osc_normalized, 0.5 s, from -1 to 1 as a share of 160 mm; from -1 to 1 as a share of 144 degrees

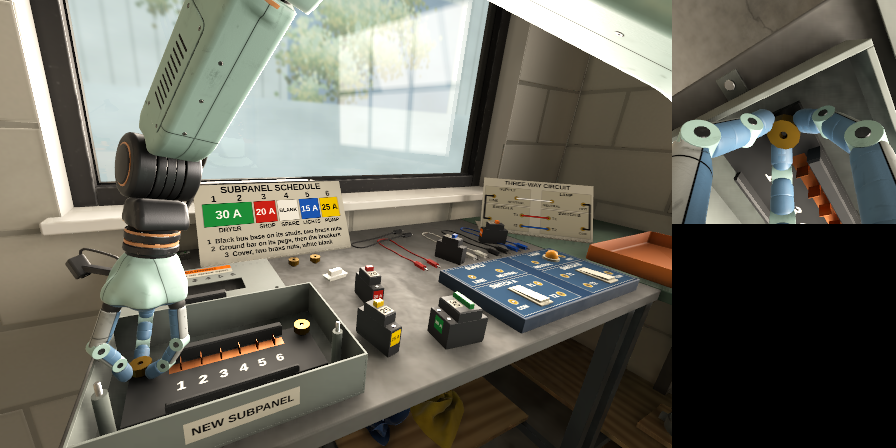R 426 360 28, -11 18 -98, 52 -83 -21, 18, tips 0 -17 146, 15 8 146, -16 7 146. Base. Camera 33 279 330, 86 -41 -30, -42 -91 5

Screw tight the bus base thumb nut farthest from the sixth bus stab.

[0.000, 0.000, 0.013, 0.001, 0.000, 0.120, 0.70, 0.000, -0.152, 0.077, 0.163, 0.100, 0.107, -0.177, 0.083, 0.104, 0.000, 0.000, 0.000]
